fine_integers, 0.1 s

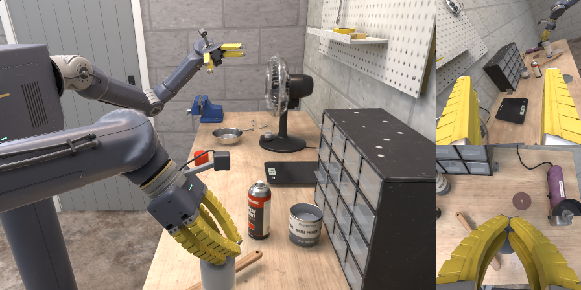R 738 -162 196, 61 14 -78, 23 -97 0, 0. L 469 556 402, 68 -73 -7, -70 -62 -36, 110. Camera 878 -536 553, -35 85 -39, 93 37 -3
73770,-16192,19605,-28752,-3315,-10028,0,46907,55590,40158,17403,-11734,19090,11012

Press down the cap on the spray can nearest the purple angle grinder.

73621,-16246,17173,-28832,-3298,-9875,0,46973,55571,40136,17406,-11733,19084,11015
